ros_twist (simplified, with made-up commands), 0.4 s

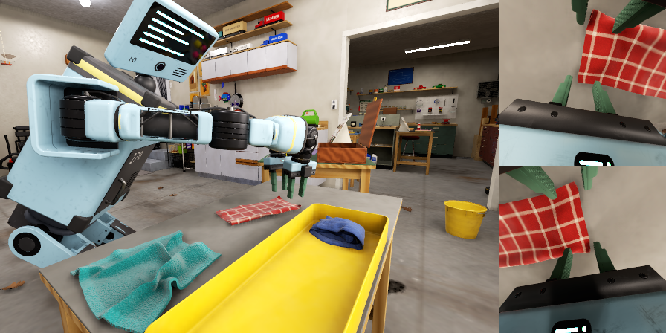R 650 -75 50, -9 9 -99, 92 39 -5, 41. L 614 17 50, 1 -13 -99, -92 -38 4, 39. Base. Camera 395 -864 302, 11 98 -18, 99 -12 -2

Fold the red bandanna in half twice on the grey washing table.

right_twist: {linear: {x: 0.003, y: 0.004, z: -0.002}, angular: {x: 0.01, y: 0.01, z: 0.00}}
right_gripper: {position: 0.041}
left_twist: {linear: {x: -0.001, y: -0.001, z: -0.001}, angular: {x: 0.00, y: 0.00, z: 0.00}}
left_gripper: {position: 0.039}
cmd_vel: {linear: {x: 0.000, y: 0.000}, angular: {z: 0.000}}
